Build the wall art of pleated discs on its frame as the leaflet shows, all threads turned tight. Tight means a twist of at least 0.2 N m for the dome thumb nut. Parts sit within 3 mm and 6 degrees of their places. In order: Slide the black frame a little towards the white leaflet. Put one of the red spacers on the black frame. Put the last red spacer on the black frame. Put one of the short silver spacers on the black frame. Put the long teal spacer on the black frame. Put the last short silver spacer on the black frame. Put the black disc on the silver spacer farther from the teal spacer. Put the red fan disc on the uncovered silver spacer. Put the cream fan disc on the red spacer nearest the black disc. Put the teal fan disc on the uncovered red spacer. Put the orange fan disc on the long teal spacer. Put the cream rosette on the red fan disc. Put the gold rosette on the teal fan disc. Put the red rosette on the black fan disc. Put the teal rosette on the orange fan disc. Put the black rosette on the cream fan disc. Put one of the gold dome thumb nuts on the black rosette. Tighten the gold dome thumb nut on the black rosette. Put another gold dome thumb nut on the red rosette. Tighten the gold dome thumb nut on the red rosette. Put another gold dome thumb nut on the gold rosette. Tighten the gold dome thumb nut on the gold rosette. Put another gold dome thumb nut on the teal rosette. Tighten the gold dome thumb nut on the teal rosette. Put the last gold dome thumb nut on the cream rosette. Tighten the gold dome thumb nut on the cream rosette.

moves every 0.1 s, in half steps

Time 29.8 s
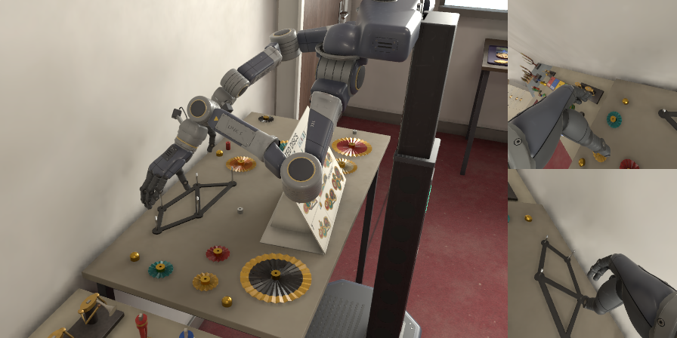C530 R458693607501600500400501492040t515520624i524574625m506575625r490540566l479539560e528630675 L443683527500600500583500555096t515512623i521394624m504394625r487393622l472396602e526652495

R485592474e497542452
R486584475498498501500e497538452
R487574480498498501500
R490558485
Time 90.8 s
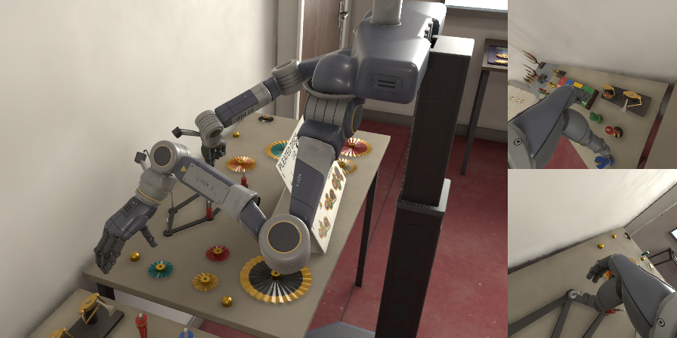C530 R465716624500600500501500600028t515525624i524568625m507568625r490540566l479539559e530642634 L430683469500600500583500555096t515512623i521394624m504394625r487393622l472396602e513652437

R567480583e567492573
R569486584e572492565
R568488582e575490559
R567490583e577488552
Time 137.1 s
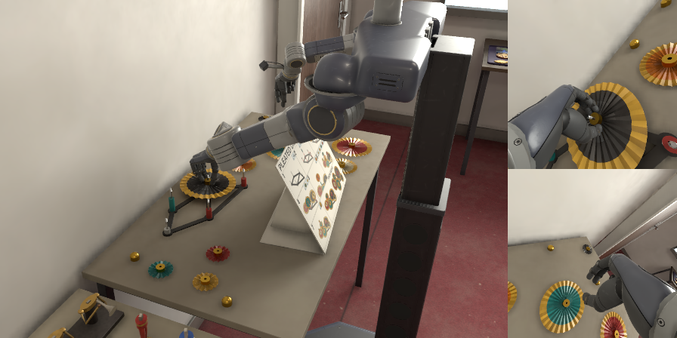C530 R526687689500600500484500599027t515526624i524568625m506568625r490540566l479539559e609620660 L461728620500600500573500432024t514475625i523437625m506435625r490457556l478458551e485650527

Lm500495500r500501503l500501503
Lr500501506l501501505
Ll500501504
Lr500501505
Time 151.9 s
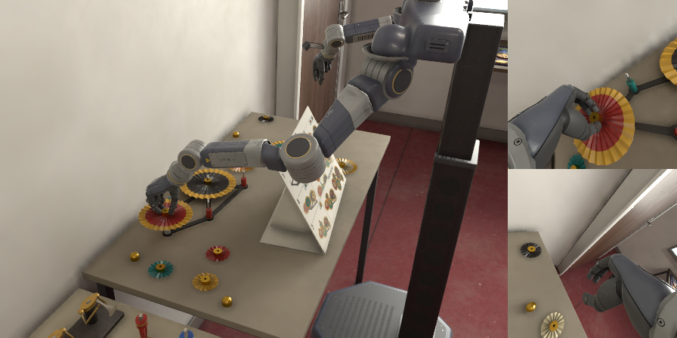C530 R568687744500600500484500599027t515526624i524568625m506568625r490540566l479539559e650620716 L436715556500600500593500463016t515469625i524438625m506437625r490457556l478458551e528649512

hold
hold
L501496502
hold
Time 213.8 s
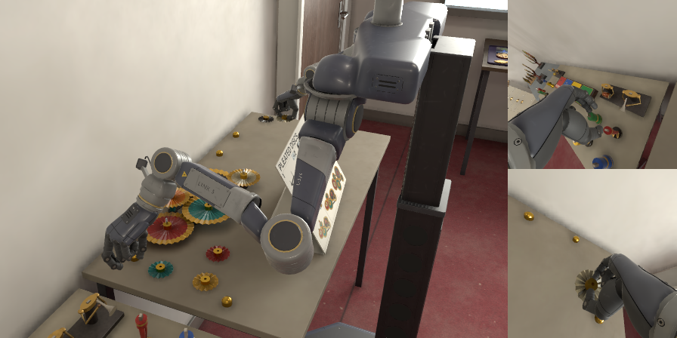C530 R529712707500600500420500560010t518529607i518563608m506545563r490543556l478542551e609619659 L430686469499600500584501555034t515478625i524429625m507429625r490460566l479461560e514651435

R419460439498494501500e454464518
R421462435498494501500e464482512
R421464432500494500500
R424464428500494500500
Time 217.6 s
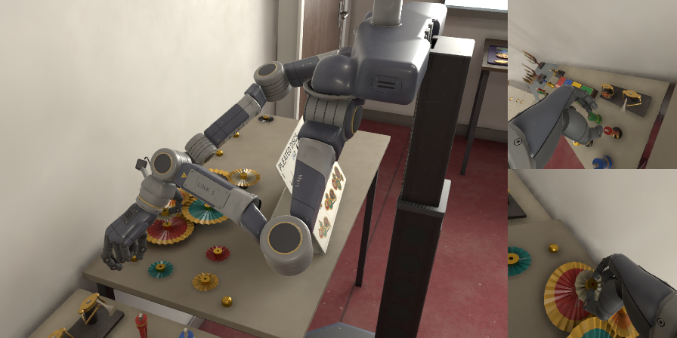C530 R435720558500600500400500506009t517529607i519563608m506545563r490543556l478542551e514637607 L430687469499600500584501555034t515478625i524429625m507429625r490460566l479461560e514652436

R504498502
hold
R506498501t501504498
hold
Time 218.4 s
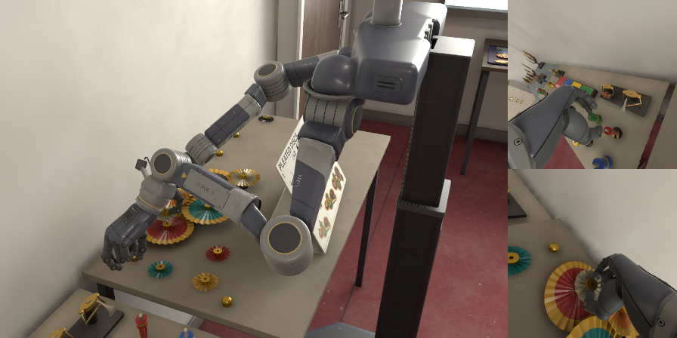C530 R435720558500600500400500506010t518529607i519563608m506545563r490543556l478542551e514637607 L430687469499600500584501555034t515478625i524429625m507429625r490460566l479461560e514652436

R503508505501500502500
R504510502
R504508499
R503506501
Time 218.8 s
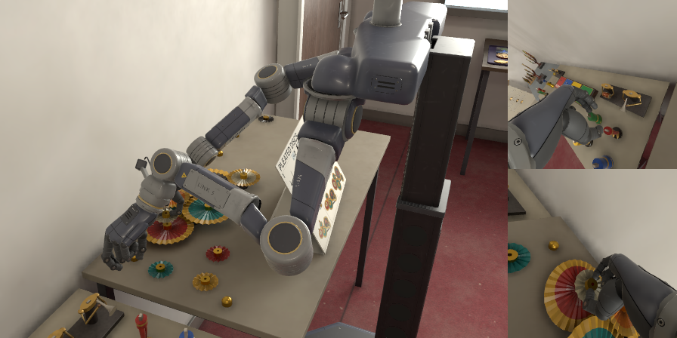C530 R435722558500600500400500506010t518529607i519563608m506545563r490543556l478542551e515638607 L430687469499600500584501555034t515478625i524429625m507429625r490460566l479461560e514652436

R503506501
R503506501
R503504501
R503504501
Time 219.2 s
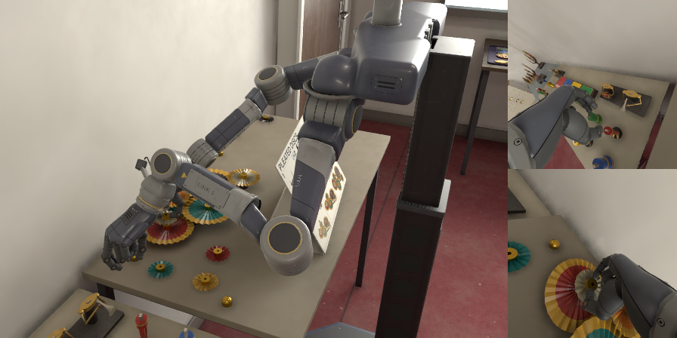C530 R435724558500600500400500506010t518529607i519563608m506545563r490543556l478542551e515639606 L430687469499600500584501555034t515478625i524429625m507429625r490460566l479461560e514652436

R503504501
R503506501
R503508501
R503510501
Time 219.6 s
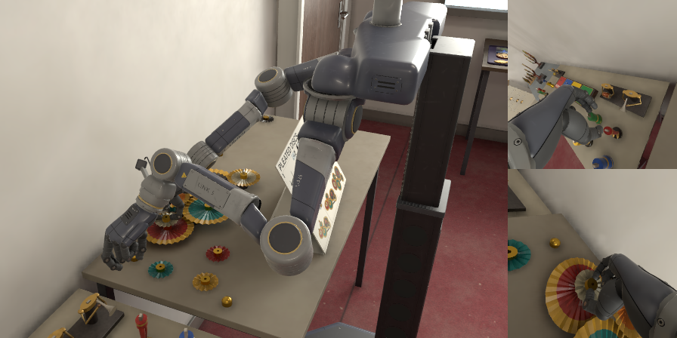C530 R435726558500600500400500506010t518529607i519563608m506545563r490543556l478542551e515640605 L430687469499600500584501555034t515478625i524429625m507429625r490460566l479461560e514652436

R504510502
R504508502
R503508501
R503508501
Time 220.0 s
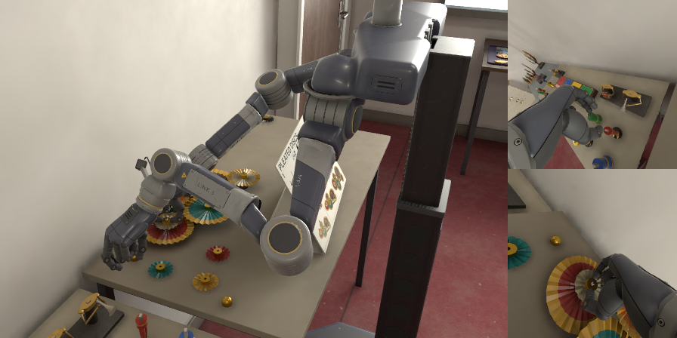C530 R435728558500600500400500506010t518529607i519563608m506545563r490543556l478542551e516642604 L430687469499600500584501555034t515478625i524429625m507429625r490460566l479461560e514652436

R503506501
hold
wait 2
Lt500503500i500495501m499503499
Lt499513501i497485502m499516488
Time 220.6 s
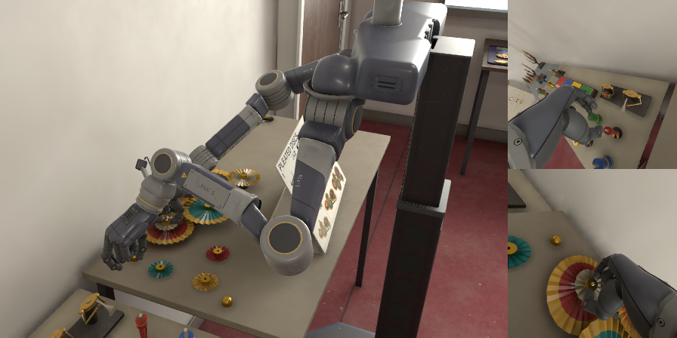C530 R435729558500600500400500506010t518529607i519563608m506545563r490543556l478542551e516642603 L430687469499600500584501555034t515478625i524429625m507429625r490460566l479461560e514652436

Lt500525501i496475501m499524472
Lt500528499i493473498m500522457
Lt500521497i494481496m501510466
Lt500511497m501503484
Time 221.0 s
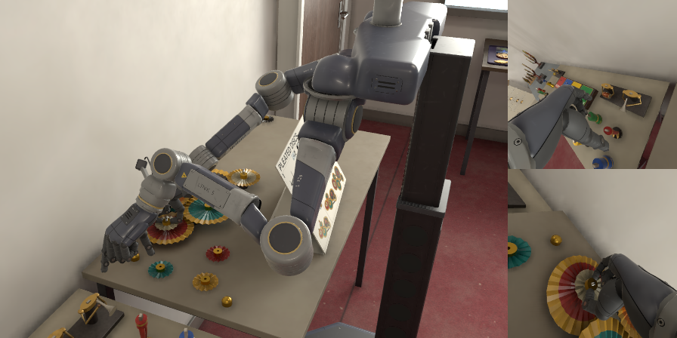C530 R435729558500600500400500506010t518529607i519563608m506545563r490543556l478542551e516642603 L430687469499600500584501555066t515507624i517397625m506456582r490460566l479461560e514652436

Lm500501494
Lm500501495
Lm500500496
hold
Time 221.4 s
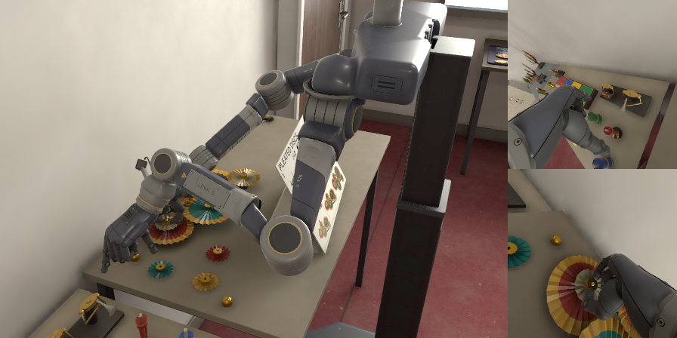C530 R435729558500600500400500506010t518529607i519563608m506545563r490543556l478542551e516642603 L430687469499600500584501555070t515512623i516398625m506457574r490460566l479461560e514652436

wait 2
Rt500503499i500494497 Lt500491501i499504500
Rt500501500i500498499 Lt500484501i499511500
Rt500499500i500501500 Lt500484498
Rt500497500i501502500 Lt500487492i500506498
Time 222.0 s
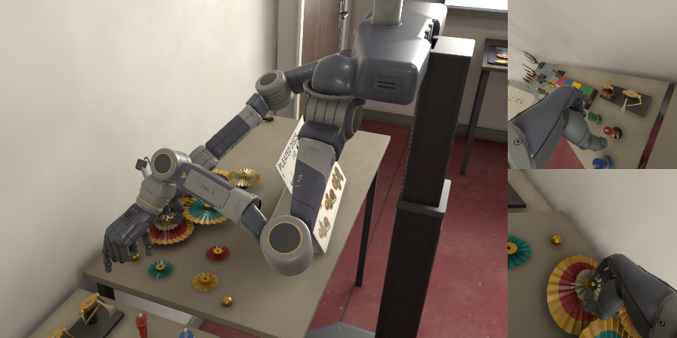C530 R435729558500600500400500506010t518529607i518563608m506545563r490543556l478542551e516642603 L430687469499600500584501555053t515500624i515408627m506457574r490460566l479461560e514652436

R503498501t499496500i500503500 Lt501487484i500508488
Rt500495501i500504500 Lt501490486i501512483
Rt499494500i499507500m500499505r500500503l500498504 Lt501489490i501510484
Rt499495500i498507500m500498507r500499504l500499503 Lt500496496i502509492
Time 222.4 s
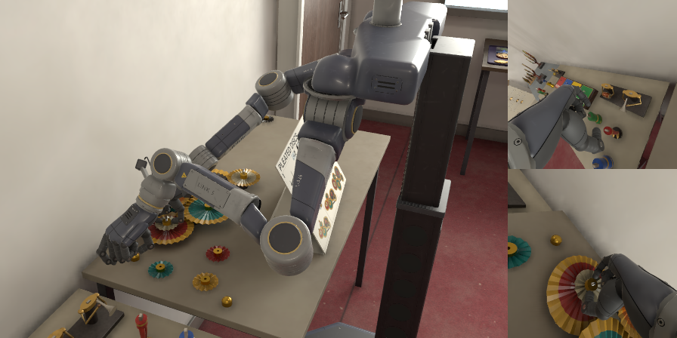C530 R435729558500600500400500506017t518524607i518568607m506544564r490543557l478541552e516642603 L430687469499600500584501555028t516483608i516422609m506457574r490460566l479461560e514652436

Rm500499507r500498507l501498506 Lt501495498i501503498
Rt499498500i498503500m500500506r500499504 Lt500496500i500505500
Rt500501500i500499500m500501505r500499506l501499505 Lt500499500i500501500m500500499
Rt500504499i501496499m500501501r500499502l500500502 Li500503500m500500499
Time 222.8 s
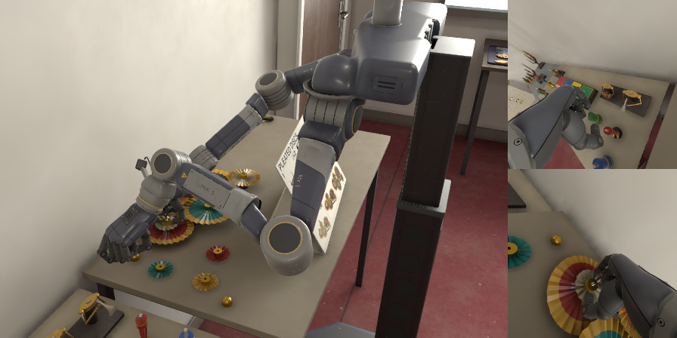C530 R435729558500600500400500506022t517521606i517573607m506543572r490541563l479539557e516642603 L430687469499600500584501555021t517478606i517427607m506457574r490460566l479461560e514652436

Rt500507498i501493498m500500497r500500498l500501498
Rr500500497l501500497 Lt500497499i501506499m500500498r500500498l500500498
Rt500498501i499502501m500500502r500500502l500500502 Lt500499500i500501500m500500501r499500500l500501500
Ri499504502r500500502l500500502 Lt500496499i500503499m500500499r500500499l500500499
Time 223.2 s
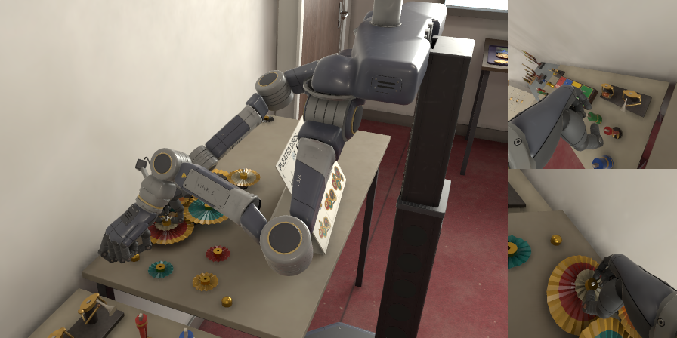C530 R435729558500600500400500506014t517527605i517567606m506543571r490540563l479539557e516642603 L430687469499600500584501555018t516477606i517432607m506457573r490460565l478461559e514652436

R504494502r500500502l500500502 L505498504t500500501i499497501m500500501r500500501l500500501
R504480502r500500501l500500501 L515498512500498500500i500498501m500500501
R506464506500502500500e495478518 L527500523
R519454521499506498500e498470540 L541516537500496500500e506514508
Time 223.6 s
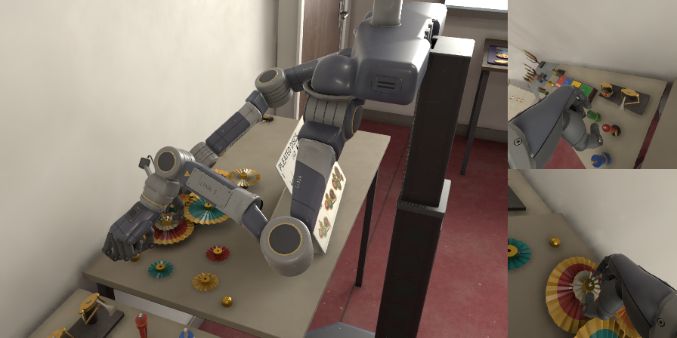C530 R435725559500600500400500506019t517523606i517571608m506544574r490540565l478539559e515640606 L432687471499600500583500556019t516477607i517430608m506457574r490460566l478461559e514653436

R533452543499512498500e508472562 L555534550500494500500e510524515
R547456565498520501500e520478578 L562546557499494498500e514534522
R557462580500524500500e530482581 L567552561500494500500l501500500e516540528
R562468583500524500500e536484579 L568558563500492500500e519540528
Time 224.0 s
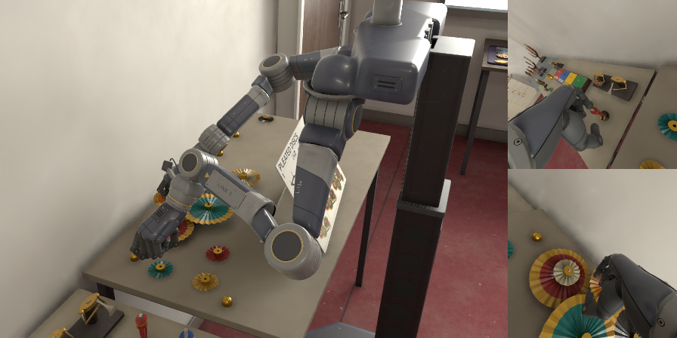C530 R445716572500600500402500520019t517523606i517571608m506544574r490540566l478539560e519635622 L445697483500600500580500559019t516477607i517430608m506457574r490460566l478461560e518660440

R562470583500526500500e540486574 L566562560500492500500e515538531
R562472583501526497500e544486569 L565564558500494500500e515534531
R562474583501526497500e549486566 L564564556500494500500
R562472586500526500500e554484563 L558562551499494498500
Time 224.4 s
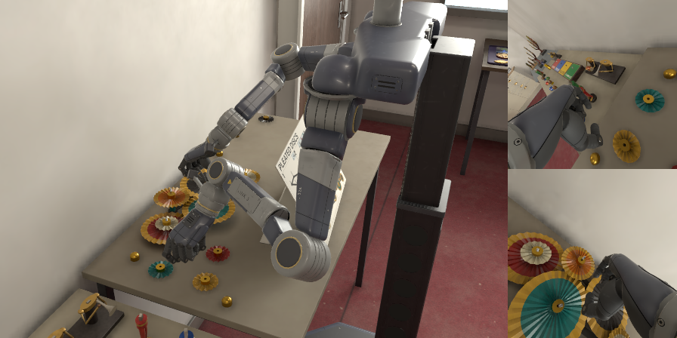C530 R458709590500600500408500539019t517523606i517571608m506544574r490540566l478539560e529631638 L459711496499600500577501564019t516477607i517430608m506457574r490460566l479461559e522668447

R562474586500526500500e556482559 L549558545501494497500
R564476585501524497500 L537548533
R562476583501524497500 L523536521500498500500
R562476583502526499500e564482546 L510518508
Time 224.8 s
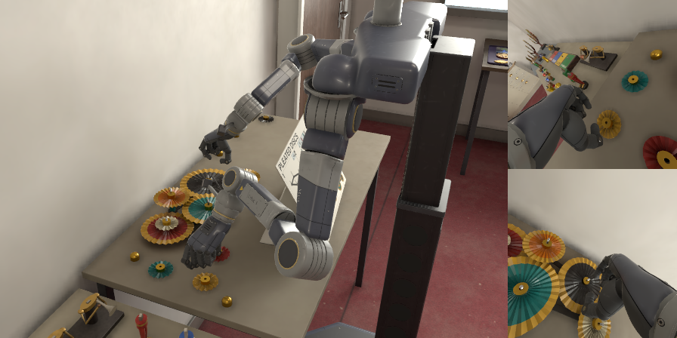C530 R471704609500600500417500555019t517523606i517571608m506544574r490540566l478539560e543628651 L467722503500600500575500566019t516477607i517430608m506457574r490460566l479461559e524672452

R562476583500526500500e565476541
R561476585500526500500e570478537
R562476583499526498500e574480532
R562476583501526497500e574478528
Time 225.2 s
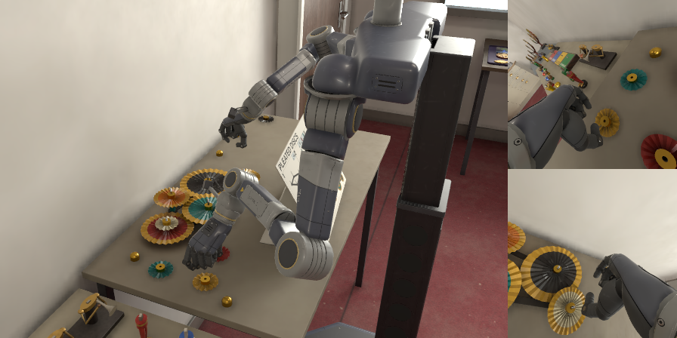C530 R485699628500600499430500571019t517523606i517571608m506544574r490540566l478539560e560623660 L467722504500600500575500566019t516477607i517430608m506457574r490460566l479461559e524672452

R562476583502526499500e572476522
R562478583500526500500e577474519
R562478583500526500500e578476513
R561478585500526500500e578474509
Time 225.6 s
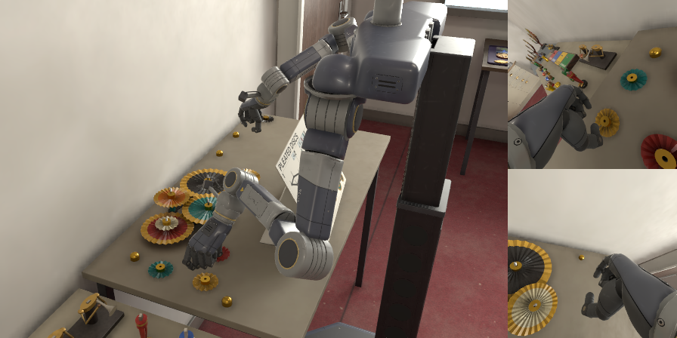C530 R497694644500600499443500582019t517523606i517571608m506544574r490540566l478539560e577618664 L467722504500600500575500566019t516477607i517430608m506457574r490460566l479461559e524672452

R561478585502524499500e574474504
R562480583502524499500e571476499
R562480583500526500500e566476495 L502500499
R562482583500526500500e561480491
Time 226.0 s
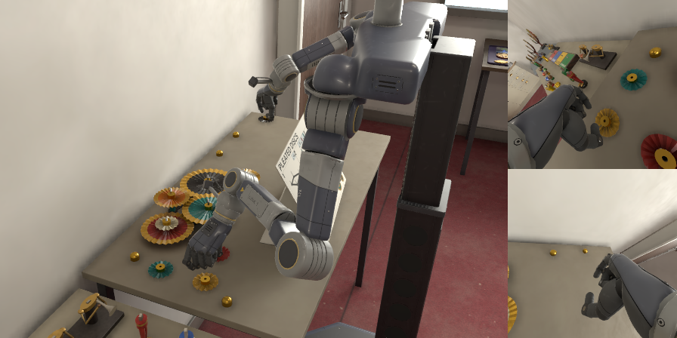C530 R512689665500600500463500593019t517523606i517571608m506544574r490540566l478539560e594612664 L467722504500600500575500566019t516477607i517430608m506457574r490460566l479461559e524672452

R562482583500526500500e554482488
R558486577500524500500e547488488
R551490567500522500500e534492490
R539496551502516499500e524494493
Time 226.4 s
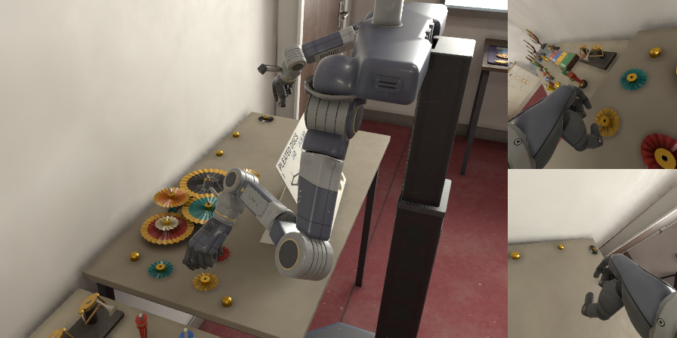C530 R523687681500600499478501598019t517523606i517571608m506544574r490540566l478539560e605609661 L467722504500600500575500566019t516477607i517430608m506457574r490460566l479461559e524672452

R528502534502510499500e514498496
R515504516500506500500
hold
hold
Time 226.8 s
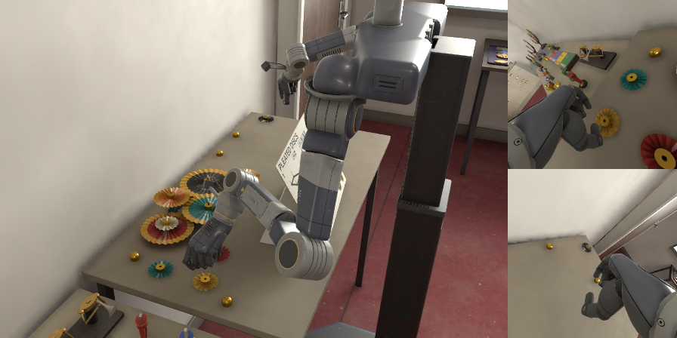C530 R528687688500600499485501599019t517523606i517571608m506544574r490540566l478539560e607609660 L467722504500600500575500566019t516477607i517430608m506457574r490460566l479461559e524672452

R501498497
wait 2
R501498497 L502500496
R499498496 L502502496
hold
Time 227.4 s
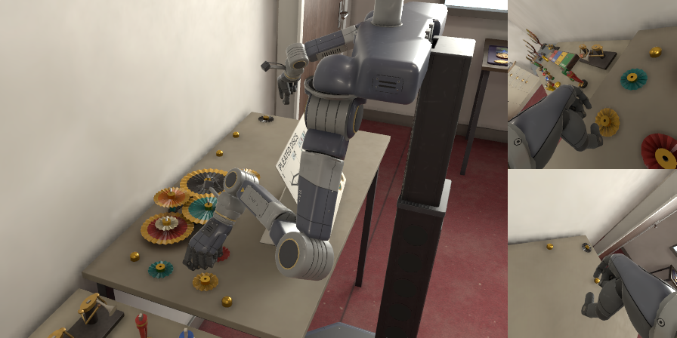C530 R528687687500600499485500599019t517523606i517571608m506544574r490540566l478539560e607609661 L467723504500600500575500566019t516477607i517430608m506457574r490460566l479461559e524672452

hold
hold
L501512497
L501526497
L502542499
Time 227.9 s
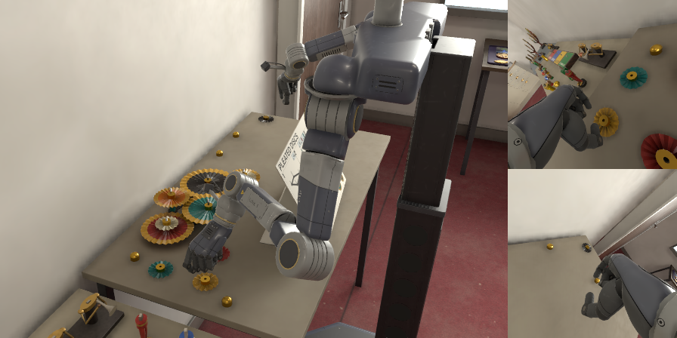C530 R528687687500600499485500599019t517523606i517571608m506544574r490540566l478539560e607609661 L467725503500600500575500566019t516477607i517430608m506457574r490460566l479461559e524672452

L501552497
L501546497
L501534497
L502522499
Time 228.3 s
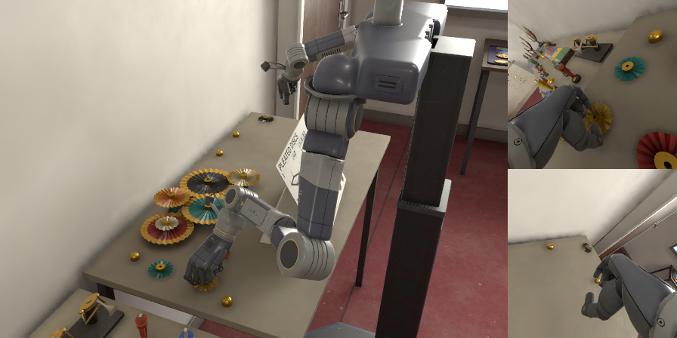C530 R528687687500600499485500599019t517523606i517571608m506544574r490540566l478539560e607609661 L467735503500600500575500566019t516477607i517430608m506457574r490460566l479461559e525673453

L502514499
L500506500
hold
hold
hold
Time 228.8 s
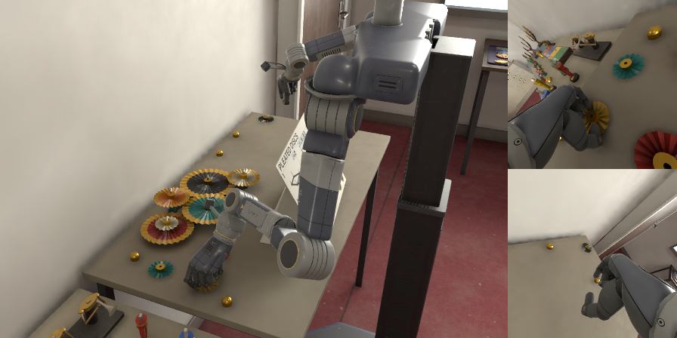C530 R528687687500600499485500599019t517523606i517571608m506544574r490540566l478539560e607609661 L467737504500600500575500566019t516477607i517430608m506457574r490460566l479461559e525673453

Lt501495500i500505500
hold
Li501505500
Li501505500
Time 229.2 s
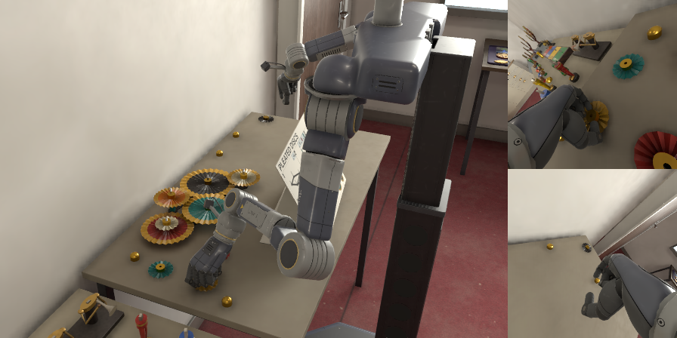C530 R528687687500600499485500599019t517523606i517571608m506544574r490540566l478539560e607609661 L467737504500600500575500566012t517472607i518435608m506457574r490460566l479461559e525673453

Lt500498500i500505500
Lt500502499i500501499
Lt500499498i500502498m500500499r500500499l500500499
Lt500496498i501504497m500500497r500500497l500500497
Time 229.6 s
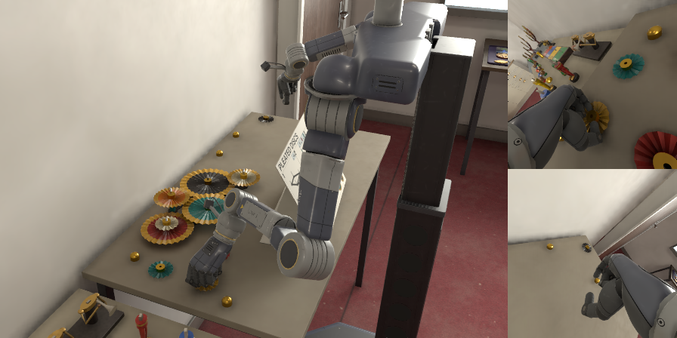C530 R528687687500600499485500599019t517523606i517571608m506544574r490540566l478539560e607609661 L467737504500600500575500566011t517473606i518437607m506457574r490460565l479461559e525673453

Li501505498
Lt501495498i501506498m500500497r500500497l501500497
Lt501495498m500500497r500500497l501499498
Li501507498m500500497l501499498
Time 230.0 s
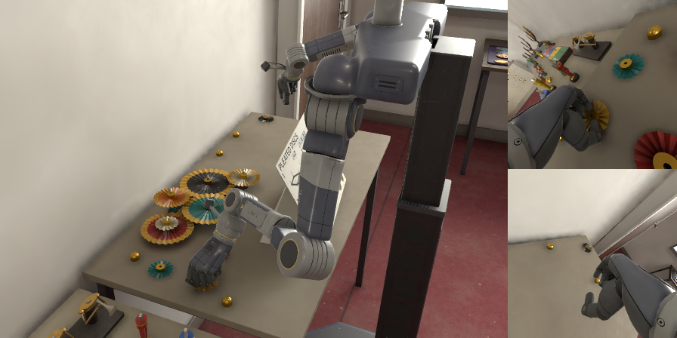C530 R528687687500600499485500599019t517523606i517571608m506544574r490540566l478539560e607609661 L467737504500600500575500566009t518471606i518437608m506457570r490460561l479460555e525673453

Lm500500497r500500497l500500498
L502492499m500500497l500500498
L502474499m500500497r500499497l500500498
L501454504503506501500
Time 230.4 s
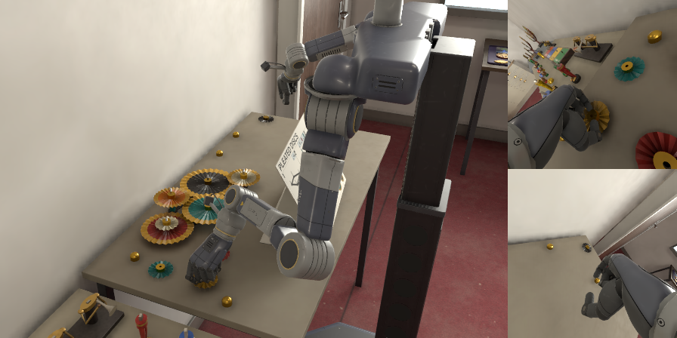C530 R528687687500600499485500599019t517523606i517571608m506544574r490540566l478539560e607609661 L467734504500600500575500566009t518471607i518437608m506457566r490460558l479460553e525673453

L501438516503516501500m500500497l500499498
L500436529500524500500
L499444539500532500500m500499498r499499499
L499454542500536500500
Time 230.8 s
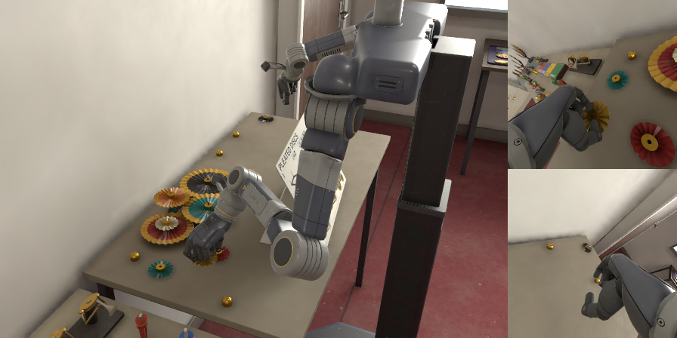C530 R528687687500600500485500599019t517523606i517571608m506544574r490540566l478539560e607609661 L467721511500600500587500549009t518471607i518437608m506456563r490459557l478459551e521671451

L500462543500536500500
L500466543500536500500m500499500r500498499l500499500
L500470543501536502500
L500474543501536502500
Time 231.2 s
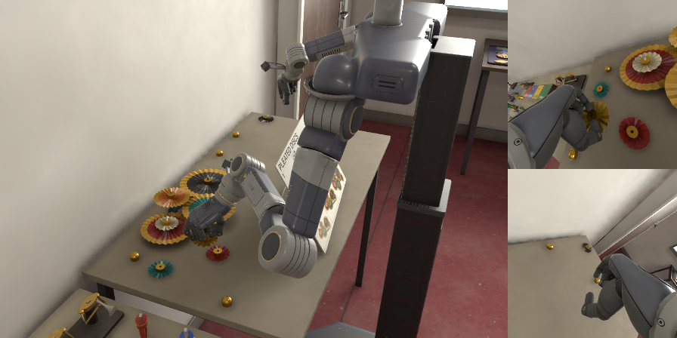C530 R528687687500600500485500599019t517523606i517571608m506544574r490540566l478539560e607609661 L466714520500600500596500527010t518471607i518437608m506455563r490457556l478458551e515669451

L499476542500534500500e468484502
L500478543500536500500
L500480543501536502500
L500482543503536501500
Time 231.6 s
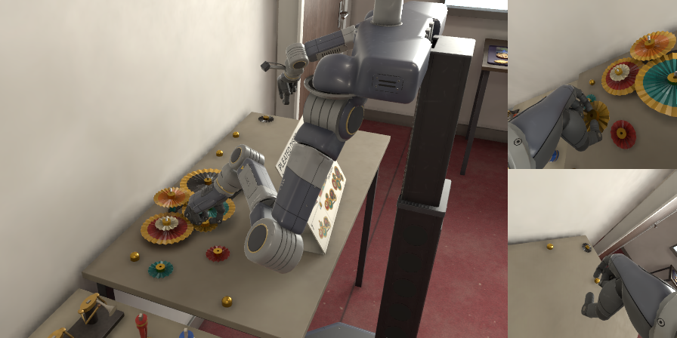C530 R528687687500600499485500599019t517523606i517571608m506544574r490540566l478539560e607609661 L466710530500600500600500499010t518471607i518437608m506455563r490457556l478458551e508665452

L499482542500536500500
L499484542500536500500
L500486543501534502500
L500488543503534501500
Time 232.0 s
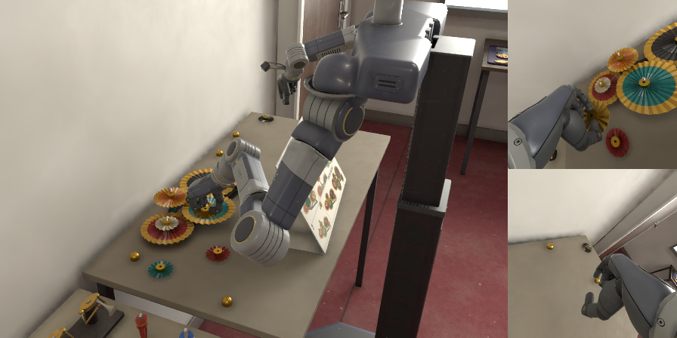C530 R528687687500600499485500599019t517523606i517571608m506544574r490540566l478539560e607609661 L466706540500600500596500472010t518471607i518437608m506455563r490457556l478458551e502662454

L499488542502536499500e462476508
L499490542500536500500e459474510
L499490542501536502500e464476514
L499494542501536502500e467476515
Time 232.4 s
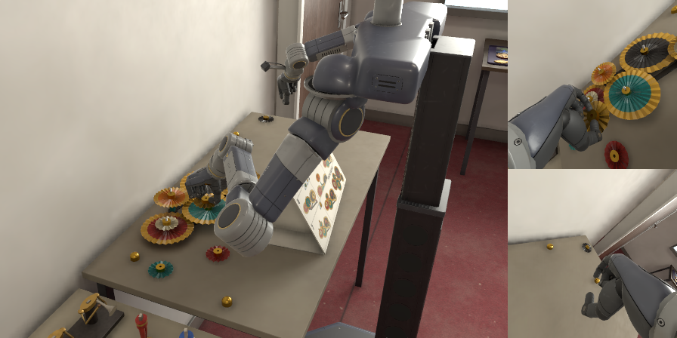C530 R528687687500600499485500599019t517523606i517571608m506544574r490540566l478539560e607609661 L465704551500600500583500444010t518471607i518437608m506455563r490457556l478458551e493657456

L499496542500534500500
L500496543502534499500
L500498543502536499500
L500502540500536500500
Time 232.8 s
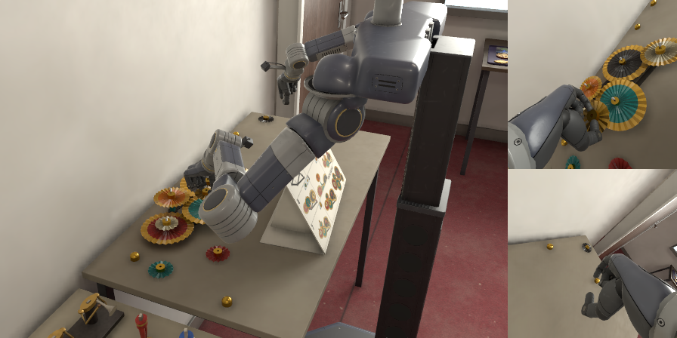C530 R528687687500600500485500599019t517523606i517571608m506544574r490540566l478539560e607609661 L465704561500600500565500424010t518471607i518437608m506455563r490457556l478458551e486652461

L499504542501536502500
L499508542501536502500
L499512542500534500500e465468535
L500520540502534499500e469472537
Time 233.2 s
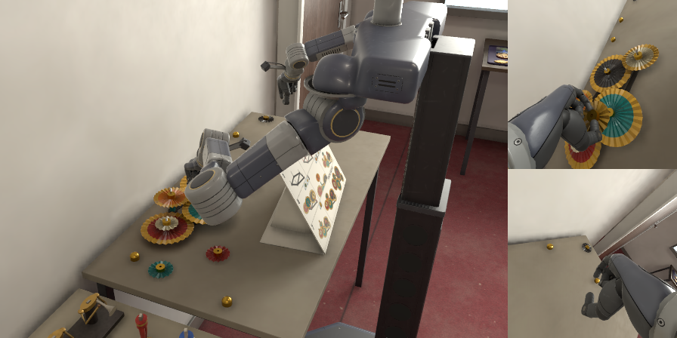C530 R528687687500600500485500599019t517523606i517571608m506544574r490540566l478539560e607609661 L464706571500600500542500409010t518471607i518437608m506455563r490457556l478458551e478646468

L501530538502532499500e477484537
L499536527501524502500e486496533
L500536514501514502500e495504522
L502528506
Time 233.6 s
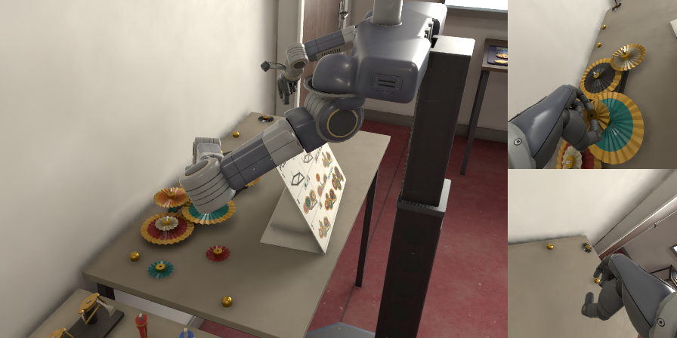C530 R528687688500600499485500599019t517523606i517571608m506544574r490540566l478539560e607609661 L464714576500600500527500404010t518471607i518437608m506455563r490457556l478458551e475644474

L503512501
L502502496
hold
hold
L501500497
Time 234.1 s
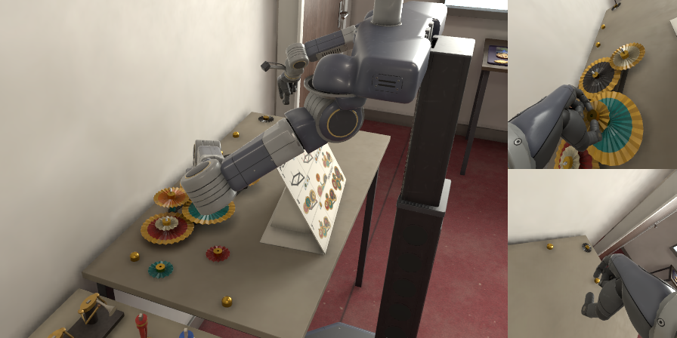C530 R528687687500600499485500599019t517523606i517571608m506544574r490540566l478539560e607609661 L464715576500600500527500404010t518471607i518437608m506455563r490457556l478458551e475645475

L502506499
L502510499
L501510497500502500500
L501510497
